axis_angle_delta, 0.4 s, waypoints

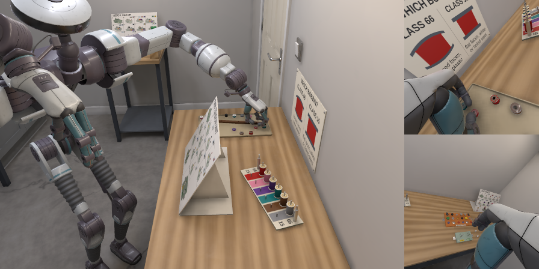R 637 -292 1269, 0 0 -100, 100 0 0, 119, tips 21 -14 152, 30 130 154, 6 130 155. L 534 668 821, 6 1 -100, -99 -12 -6, 7, tips 24 -38 133, 26 -76 135, 8 -54 91. Base. Camera 1231 -547 1643, -56 64 -53, 77 64 -4

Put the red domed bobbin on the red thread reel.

right index: 0.0 0.0 0.0; middle: 0.0 0.0 0.0
left position: 0.1 0.0 -1.1; gripper: 0.8; thumb: 0.0 -0.1 0.0; index: 0.0 -0.2 0.0; middle: 0.0 0.0 0.2
base: 0.0 0.0 0.0
